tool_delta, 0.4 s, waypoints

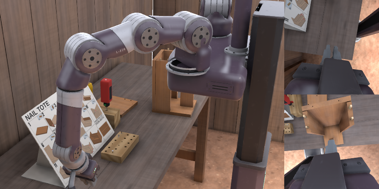R 214 604 1771, -42 90 14, 29 -2 96, 0. L -165 775 1015, 17 85 49, 93 2 -36, 13. Base. Camera 1663, 0 42 91, 100 0 0

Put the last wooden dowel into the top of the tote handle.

R521501488499498496501 L503499500500500500500 B500500500
